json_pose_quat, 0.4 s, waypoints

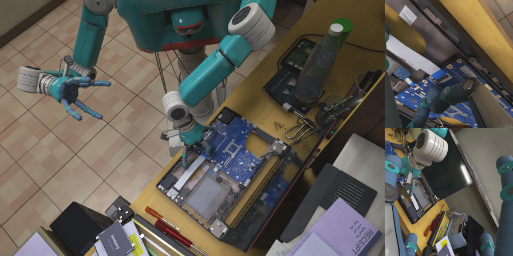R 433 -288 260, 43 90 -7, 88 -41 24, 126, tips 0 -73 123, 72 0 123, 0 72 123, -72 0 123. L 525 -6 28, 25 26 -93, -66 -66 -36, 0, tips 0 -17 96, 82 0 118, 0 -25 123, -78 0 119. Camera 891 16 870, -47 -5 -88, 9 99 -10
{"right": {"position": [0.433, -0.288, 0.260], "rotation": [0.291, -0.568, -0.461, -0.617], "gripper": 0.126, "thumb": [0.000, -0.073, 0.123], "index": [0.072, 0.000, 0.123], "middle": [0.000, 0.072, 0.123], "ring": [-0.072, 0.000, 0.123]}, "left": {"position": [0.525, -0.006, 0.028], "rotation": [0.169, -0.910, 0.373, -0.069], "gripper": 0.000, "thumb": [0.000, -0.017, 0.096], "index": [0.082, 0.000, 0.118], "middle": [0.000, -0.025, 0.123], "ring": [-0.078, 0.000, 0.119]}}

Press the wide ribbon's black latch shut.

{"right": {"position": [0.432, -0.288, 0.260], "rotation": [0.290, -0.568, -0.461, -0.617]}, "left": {"position": [0.521, -0.010, 0.100], "rotation": [0.183, -0.908, 0.371, -0.075], "gripper": 0.120, "thumb": [0.000, 0.067, 0.124], "index": [0.071, 0.000, 0.123], "middle": [0.000, -0.071, 0.123], "ring": [-0.072, 0.000, 0.123]}}
